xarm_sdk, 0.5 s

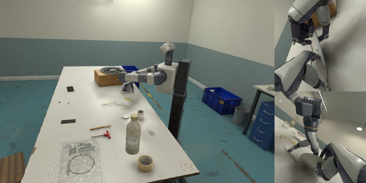R 542 -80 78, 0 70 -71, 0 71 70, 9, tips 17 28 107, 18 60 108, 6 44 74, -10 40 66, -22 39 60. L 487 -20 19, -10 25 -96, -100 -3 9, 96, tips 15 12 123, 21 -101 126, 4 -106 125, -12 -107 122, -28 -104 102. Base. Camera -409 1685 822, 39 -84 -38, -90 -44 6
right.set_servo_cartesian([542.3, -80.3, 78.0, 135.2, 0.0, 179.8])
right.set_gripper_position(81)
right.move_thumb(17.2, 27.8, 106.9)
right.move_index(18.0, 60.4, 108.0)
right.move_middle(6.0, 43.5, 73.9)
right.move_ring(-9.6, 39.9, 65.8)
right.move_little(-21.6, 39.0, 59.6)
left.set_servo_cartesian([487.3, -19.9, 19.4, 174.6, 14.8, -89.8])
left.set_gripper_position(850)
left.move_thumb(15.3, 11.9, 122.8)
left.move_index(20.6, -100.8, 125.5)
left.move_middle(4.0, -106.3, 125.0)
left.move_ring(-12.1, -106.8, 121.9)
left.move_little(-27.8, -104.4, 102.0)
base.move(0.0, 0.0, 0.0)

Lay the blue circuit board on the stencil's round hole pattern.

right.set_servo_cartesian([544.5, -83.5, 76.2, 135.2, 0.0, 179.8])
right.set_gripper_position(42)
right.move_thumb(17.2, 27.9, 107.1)
right.move_index(19.5, 51.2, 107.3)
right.move_middle(6.0, 43.6, 74.1)
right.move_ring(-9.7, 39.9, 65.9)
right.move_little(-21.4, 39.1, 59.7)
left.set_servo_cartesian([484.5, -18.9, 13.9, 173.0, 15.0, -90.3])
left.set_gripper_position(755)
left.move_thumb(15.2, 12.0, 122.7)
left.move_index(22.5, -90.8, 127.5)
left.move_middle(4.0, -106.4, 125.0)
left.move_ring(-12.1, -106.9, 121.9)
